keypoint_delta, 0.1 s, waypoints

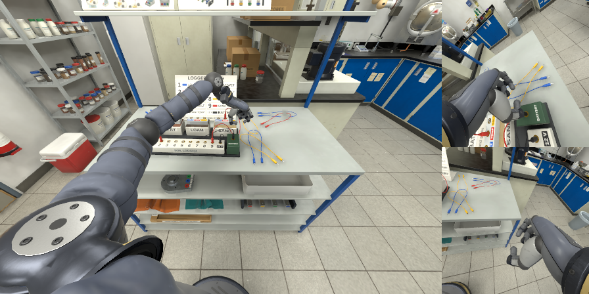R 489 269 146, -30 94 18, 51 0 86, 15, tips 17 26 106, 17 68 108, 6 44 74, -9 40 66, -22 39 60. L 90 381 581, 6 100 -2, -98 6 -19, 15, tips 17 -26 106, 18 -68 108, 7 -43 74, -10 -40 66, -21 -39 60. Base. Head 31 42. Camera 569, 0 67 74, 100 0 0

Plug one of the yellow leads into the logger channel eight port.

R500500501500501495504501503t500500500i501501500m500500500r500501500l500500500 L531508504489497481477503491t500500500i500500500m500500499r500500500l501500500 B500500500 E499500
